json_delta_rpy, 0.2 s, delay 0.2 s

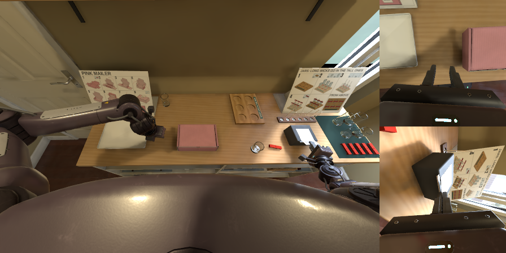R 389 -690 89, 85 -35 -40, 42 0 91, 0. L 408 166 162, 24 -3 -97, -14 -99 0, 32. Base. Head 0 60. Camera 121 -2 761, 49 0 -87, 0 -100 0

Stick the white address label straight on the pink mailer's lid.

{"right": {"position": {"x": 0.1, "y": 0.1, "z": 2.5}}}
